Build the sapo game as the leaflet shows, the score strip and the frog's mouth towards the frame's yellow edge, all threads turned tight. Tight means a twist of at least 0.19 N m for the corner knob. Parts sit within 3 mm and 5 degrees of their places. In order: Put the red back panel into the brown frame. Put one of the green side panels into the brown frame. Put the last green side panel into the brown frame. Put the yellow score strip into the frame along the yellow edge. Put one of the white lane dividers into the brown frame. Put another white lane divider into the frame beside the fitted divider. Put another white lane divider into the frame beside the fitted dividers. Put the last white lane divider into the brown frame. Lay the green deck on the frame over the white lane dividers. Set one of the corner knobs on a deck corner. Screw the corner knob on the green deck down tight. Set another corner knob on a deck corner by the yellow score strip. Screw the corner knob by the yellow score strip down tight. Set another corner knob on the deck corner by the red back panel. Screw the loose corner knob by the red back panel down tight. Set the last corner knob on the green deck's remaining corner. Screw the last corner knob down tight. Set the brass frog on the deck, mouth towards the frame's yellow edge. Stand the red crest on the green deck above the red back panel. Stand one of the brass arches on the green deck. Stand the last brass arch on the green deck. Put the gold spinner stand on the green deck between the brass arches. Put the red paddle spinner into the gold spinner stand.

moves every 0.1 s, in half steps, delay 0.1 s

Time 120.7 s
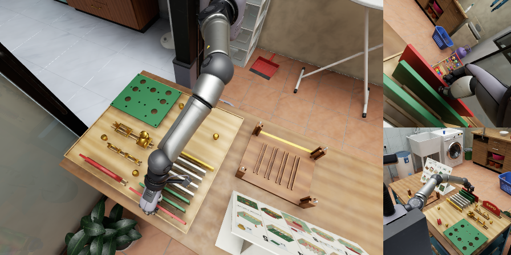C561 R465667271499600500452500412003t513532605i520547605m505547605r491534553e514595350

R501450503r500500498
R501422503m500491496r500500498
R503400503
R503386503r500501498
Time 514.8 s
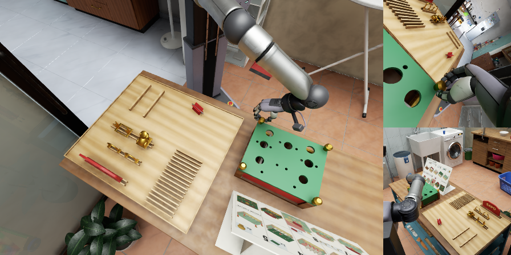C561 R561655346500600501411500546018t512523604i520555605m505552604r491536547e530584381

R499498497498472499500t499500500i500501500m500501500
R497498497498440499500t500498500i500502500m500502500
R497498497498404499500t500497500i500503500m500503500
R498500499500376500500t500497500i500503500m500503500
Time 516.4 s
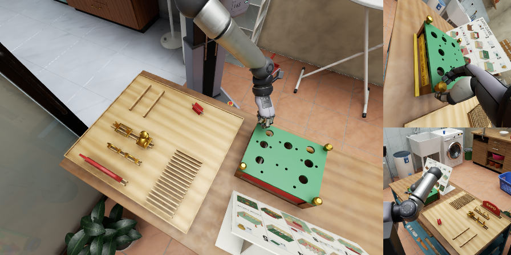C561 R561655345499600501535501406028t513519605i520559605m505559605r491534553e496562380

R503498499498358495500
R503494497498362495500
R501490496499360497500r500500501
R499492502501356498500
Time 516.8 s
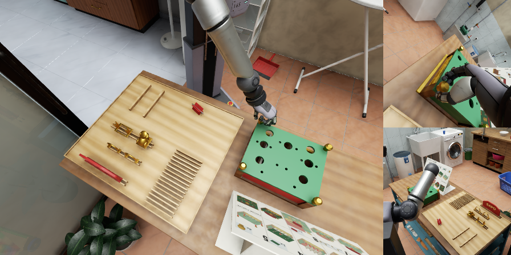C561 R561656345500600500591500458028t513519605i520560605m505559605r491533555e503555383

R498496506502352501500e576550487
R497498507502352501500
R497498507501350503500
R500498506501352503500
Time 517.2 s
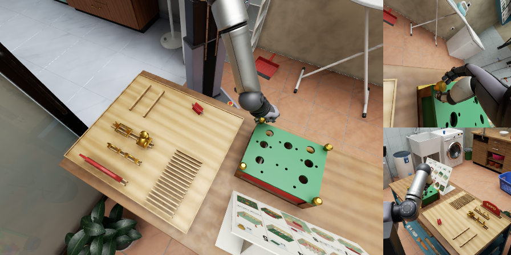C561 R561655345501600499594500534029t513518605i520560605m505559605r491533555e516560382

R498498506501352503500
R496498505502352501500
R496498505502352501500
R499498504502372501500
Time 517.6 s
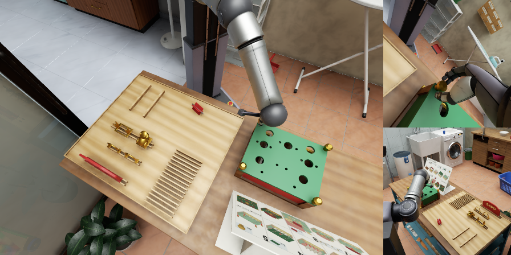C561 R561655345500600499540501591029t513518605i520560605m505559605r491533555e526574380

R500498504502414501500
hold
hold
hold
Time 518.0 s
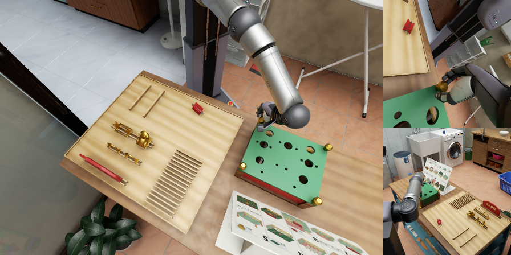C561 R561655345500600500486500599029t513518605i520560605m505559605r491533555e534585382

R501498503
hold
hold
R501498503498504499500t500506500i500496500m500495500
R501498503498508499500
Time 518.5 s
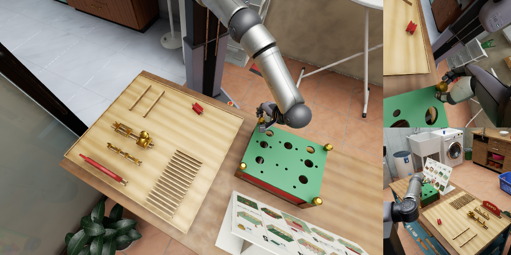C561 R561655345500600500484500599029t513518605i520560605m505559605r491533555e535585383

R499498502500516500500t500506500i500496500m500495500
R501496503500524500500t500500499i500496500m499500500
R500498504500546500500i500496500e486474492
R500498504500568500500t501503499i499500500m500499499
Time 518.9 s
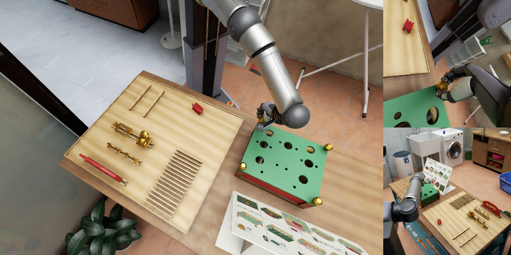C561 R561655345500600500491500600021t512522605i520555605m505556606r491533555e534584382

R501498503500598500500t501508499i499499499m500497499
R501496503500620500500t501512498i499498499m500495499r500500498
R501496503500636500500t501509498m500496499
R502496505500644500500t502509498i500496499r500500497
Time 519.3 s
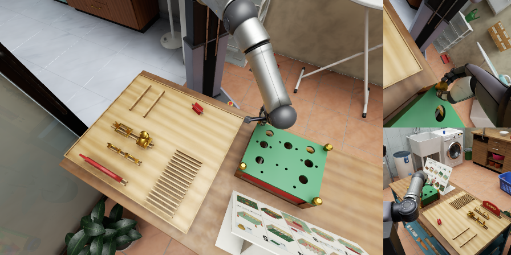C561 R561655345500600499534501594020t512523604i520556605m505555605r491534555e528576381

R502496505502646501500t502510498i500495499m500496499
R502496505502646501500t502511498r500500498e437414518
R502496505502646501500t503512497i499495499m500495498r500500498
R502496505500646500500t503513496r500500498
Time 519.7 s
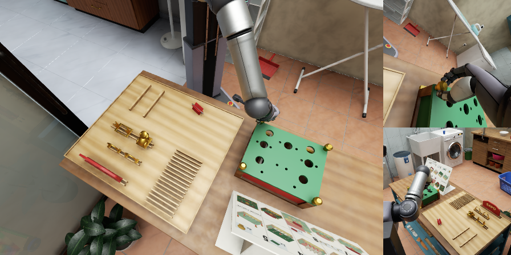C561 R561655345500600499590500544019t511523605i520554605m505554605r491534552e517561381

R503496503500644500500r500500498
R502498505502640501500m500497499r500501498
R502498507503640503500e372544487
R500496506503642503500
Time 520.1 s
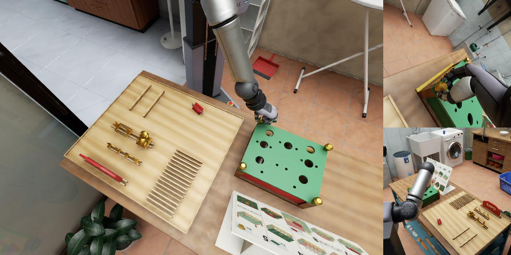C561 R561655345501600499595499467019t511522604i520553605m505553604r491534549e505554383

R501494503501644503500t505514497i499497499r500501498
R502494501497644501500
R502494501496646500500
R502496501496646500500
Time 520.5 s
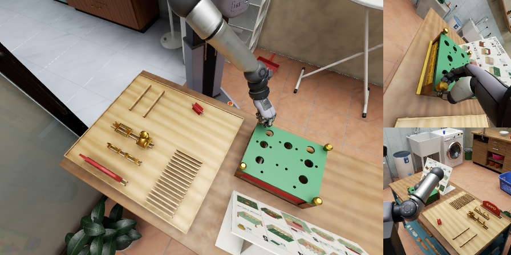C561 R561656345499600502545502411019t511524604i520555605m505554605r491535547e494563380

R502496501496646500500t504511497i499494498m500494498r500501500
R503496499497646501500
R502496501497646501500e596538496
R504496501499646502500
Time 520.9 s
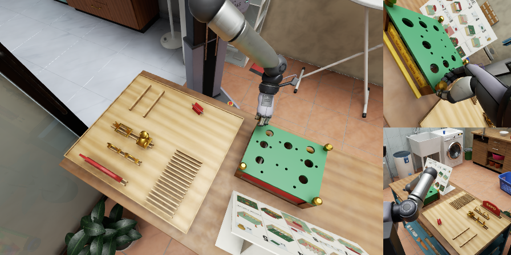C561 R561655345500600501479501402019t512523605i520555605m505554605r491536547e508566379

R504496501499646502500
R504496501499646502500
R502496501499646502500
R502496501499646502500i500496499m500497498
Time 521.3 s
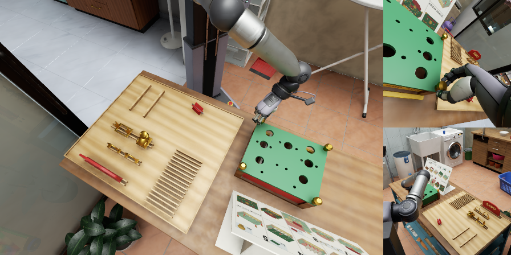C561 R561655345501600500411501454019t512522605i519554605m505553605r491536547e521573379

R502496501500646500500
R502496501500642500500
R500496500500608500500
hold
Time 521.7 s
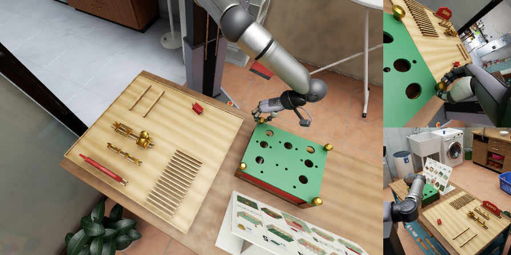C561 R561655346500600500405500530019t512523605i520554605m505554604r491536547e529583380

hold
hold
hold
hold
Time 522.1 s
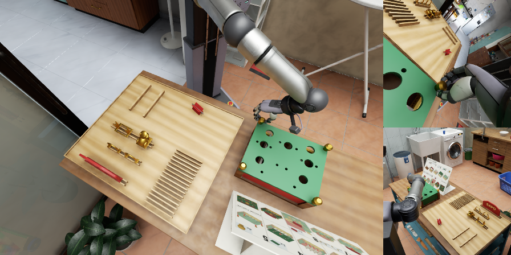C561 R561655346500600501416500555019t512523605i520554605m505553604r491536547e530587381

R500498500498484499500t502511497i499497499m500497499
R498498499498462499500t501504500i500499500m500499500
R498498499498426499500t500499500i500501500m500501500
R498498499498392499500t500498500i500502500m500502500
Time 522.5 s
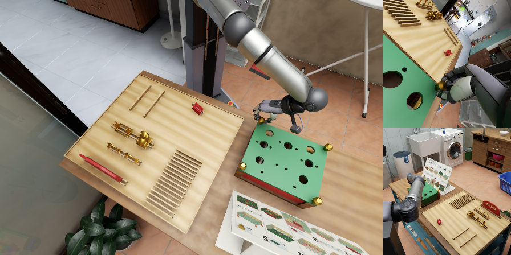C561 R561655346500600501413500550020t513522605i520555605m505554604r491536547e530586381

R500498500498368499500t500497500i500503500m500503500
R502498501500356500500m500503500
R503498503500352500500
R503498503500352500500i500501500m500502500r500499503
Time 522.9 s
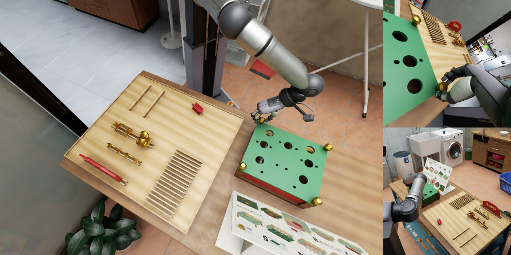C561 R560655345500600500400500500025t513519605i520557605m505556605r491536547e525578379

R500498504500352500500i500501500r500499504
R502498505500352500500t500500499i500501500m500501500r500499504
R502498507502352501500r500499504e404464499
R503498508502350501500r500499503
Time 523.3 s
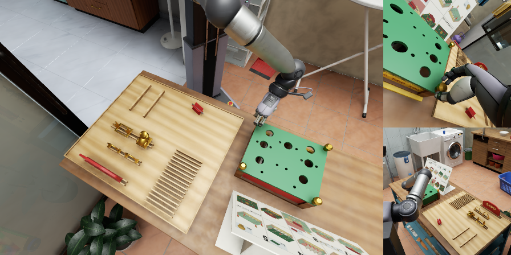C561 R561655344500600500438500422028t513518605i520559605m505559605r491535551e515569379

R503498508501350498500
R504498506501350498500
R502498505501352498500m500501500r500500501
R502498505501354498500
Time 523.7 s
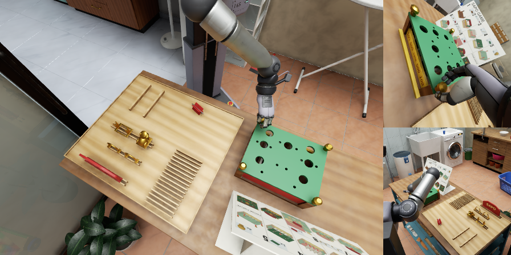C561 R561655345500600501513501401028t513519604i520559605m505559605r491534554e499565379

R502500507501360498500r500500501
R501498503497370497500r500500501
R501494496496372494500
R502490494498368495500
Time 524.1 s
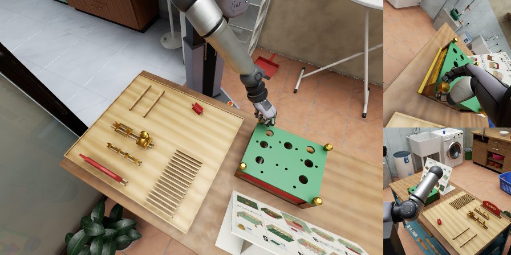C561 R561656346498600501578502438028t513519604i520559605m505560605r491534555e496558382

R501490496499360497500
R499494504502354501500
R496496505501352503500e572562485
R495498507501350503500t500502500
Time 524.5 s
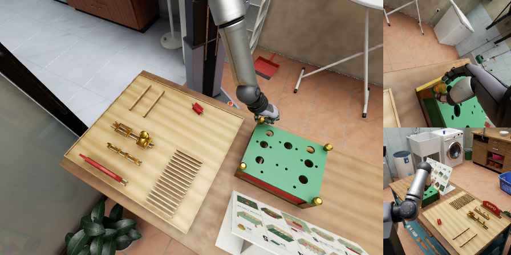C561 R562655345501600498600499506029t513518604i520559605m505560605r491534555e514556383

R497498507501350503500
R499498508502352501500t500501500
R498500506502352501500
R497500503502352501500
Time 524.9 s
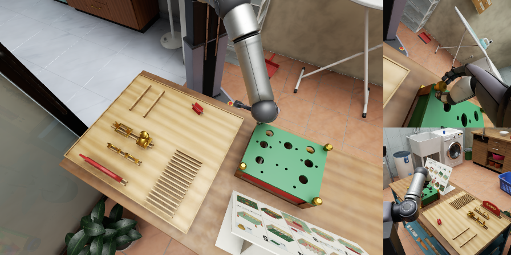C561 R561655345500600499564501576028t513519604i520559605m505560605r491534555e524568381

R499498504502376501500
R500496504502420501500
hold
hold
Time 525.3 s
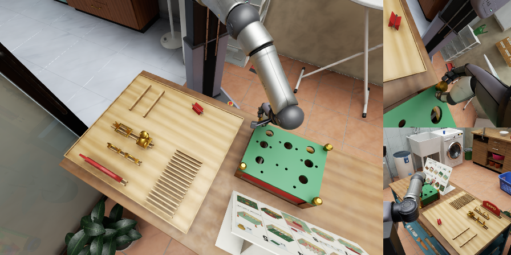C561 R561655345500600500501500600028t513519604i520559605m505560605r491534555e533582382

hold
hold
hold
R501498503500502500500t500504500i500496500m500496500
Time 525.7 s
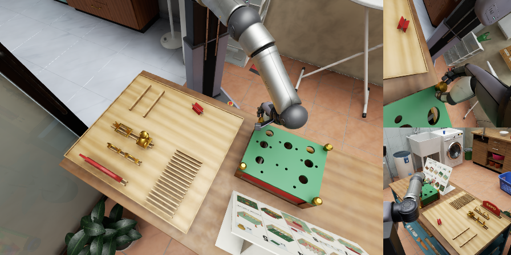C561 R561655346500600500495500600028t513519604i520559605m505560605r491534555e534584382

R501498503498508499500
R501498503498514499500t500504500i500496500m500496500
R501498503499524502500t500498500i500496500m500496500
R501498503499546502500i499500500m500496500
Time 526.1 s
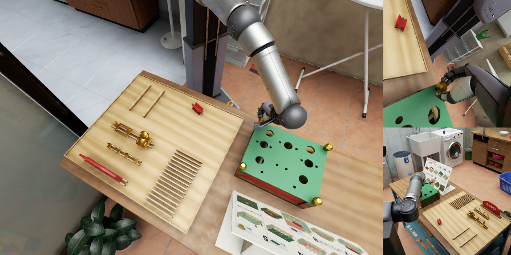C561 R561655345500600500499500600022t513522604i520556605m505556605r491534555e533583382

R501498503500570500500m500496500e473456492
R500498500500600500500t500504500i499498500m500500499
R500496500500624500500t500509499i500495499m500499499r500500499
R498496499500640500500t501512497i500493498m500497498r500500497
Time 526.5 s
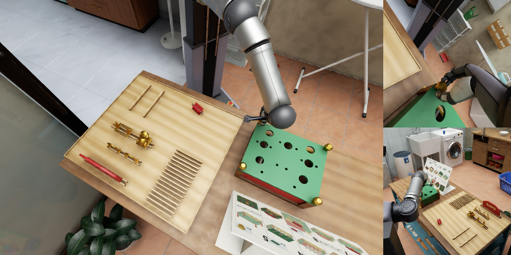C561 R561655345500600500536500593021t512521604i520555606m505554605r491534555e530577381

R499496502500648500500m500495498
R499496502502650501500t502508498m500496499e434406515
R499496502502652501500t503509498m500496499r500500498
R499496502500652500500r500500498
